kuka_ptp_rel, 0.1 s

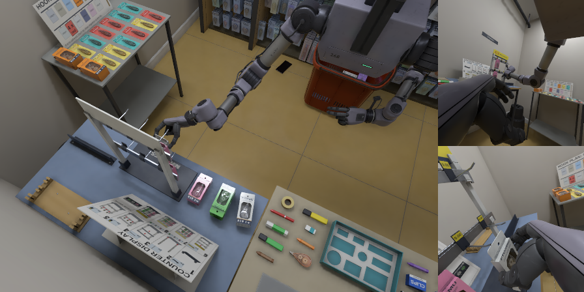R joints 17 25 83 -24 -51 125, 626 -552 130, 87 -3 -50, -4 -100 0, 50, tips 14 14 124, 23 80 125, 5 80 125, -12 43 56, -28 40 51. L joints -60 14 138 100 -60 -56, 78 38 53, -16 -87 -47, -76 41 -50, 63, tips 15 -8 124, 24 -86 126, 5 -86 125, -11 -40 66, -27 -38 59. Torso joints 428. Base. Camera 996 -101 1072, -43 -22 -88, -45 89 -1

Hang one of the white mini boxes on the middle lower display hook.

R: PTP_REL {A1 0.77, A2 -0.28, A3 -0.78, A4 -0.07, A5 -0.09, A6 -0.38}
R: GRIP(35.6)
L: PTP_REL {A1 -0.11, A2 0.01, A3 0.00, A4 0.04, A5 0.01, A6 -0.10}
L: GRIP(62.9)
